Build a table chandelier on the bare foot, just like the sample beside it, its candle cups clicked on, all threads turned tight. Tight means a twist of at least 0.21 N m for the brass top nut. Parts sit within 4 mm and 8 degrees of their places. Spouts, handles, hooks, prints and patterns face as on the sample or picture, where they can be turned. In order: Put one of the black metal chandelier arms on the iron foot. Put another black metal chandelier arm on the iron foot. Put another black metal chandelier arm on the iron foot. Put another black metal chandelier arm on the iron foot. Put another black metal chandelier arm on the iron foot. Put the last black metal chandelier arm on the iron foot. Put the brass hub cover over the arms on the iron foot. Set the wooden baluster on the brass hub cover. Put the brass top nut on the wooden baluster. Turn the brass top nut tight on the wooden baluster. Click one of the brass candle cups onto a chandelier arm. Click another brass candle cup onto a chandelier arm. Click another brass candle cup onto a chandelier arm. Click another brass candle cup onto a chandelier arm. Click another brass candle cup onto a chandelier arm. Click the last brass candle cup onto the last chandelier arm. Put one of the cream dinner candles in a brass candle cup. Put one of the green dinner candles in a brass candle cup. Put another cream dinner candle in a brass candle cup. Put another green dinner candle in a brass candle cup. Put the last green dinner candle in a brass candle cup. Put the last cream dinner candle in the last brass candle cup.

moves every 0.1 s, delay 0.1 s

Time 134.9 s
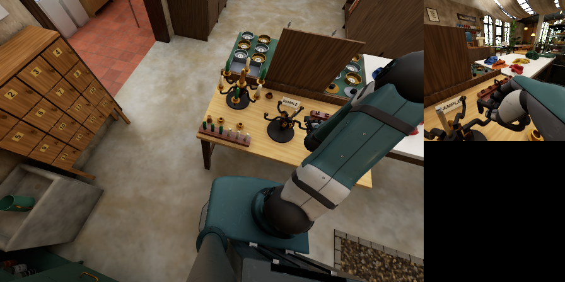C563 R616671363490575566597494522006t515537624i523559625m506558625e586548310

R469513501499493499500
R482515502500496499500
R492513502500498500500
R497507501
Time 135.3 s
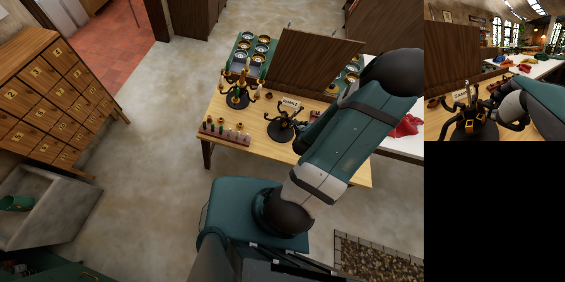C563 R607676363486575565596493529006t515537624i523559625m506558625e586553315

R499502500
hold
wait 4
R501501500501501500500
R501502500502501501500
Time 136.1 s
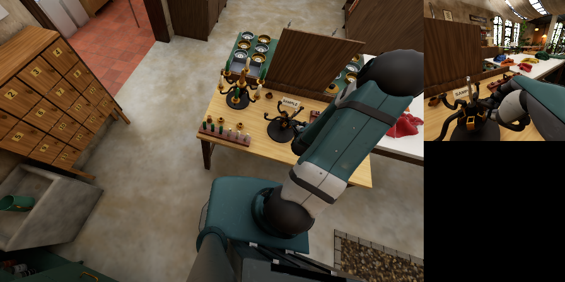C563 R607677363486575565596493528006t515537624i523559625m506558625e586554316

R501502500501502502500
R500501500501502502500
R500501500
hold
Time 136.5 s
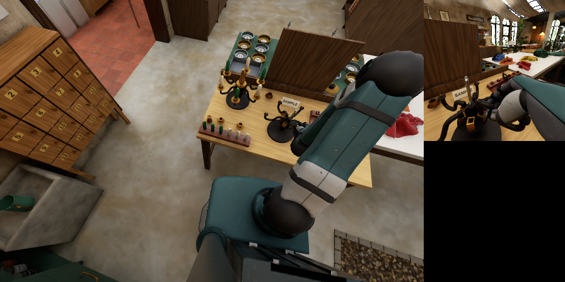C563 R607678363486573567596495526006t515537624i523559625m506558625e586555317

hold
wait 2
R500501500
R500503500
R500504500
